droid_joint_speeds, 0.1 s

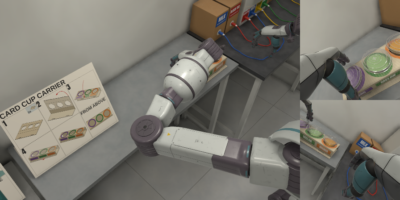R joints 66 80 -35 128 59 -62 39, 638 -359 970, 9 1 -100, 98 16 9, 75, tips 21 10 153, 30 106 155, 6 105 155. L joints 102 35 -73 112 42 -94 76, 749 45 940, 0 1 -100, -99 -14 0, 119, tips 22 14 152, 30 -130 153, 5 -130 155. Torso joints 399. Base. Camera -16 805 1982, 53 -38 -76, -58 -82 0

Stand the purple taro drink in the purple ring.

[-0.04, -0.01, -0.03, -0.01, -0.04, 0.02, 0.01, 0.37, 0.000, 0.000, 0.000, 0.000, 0.000, 0.000, 0.000, 0.000, 0.000, 0.15, 0.02, 0.07, 0.05, 0.19, -0.11, -0.03, 0.00, 0.000, 0.000, 0.000, 0.000, 0.000, 0.000, 0.000, 0.000, 0.000, 0.020, 0.000, 0.000, 0.00]
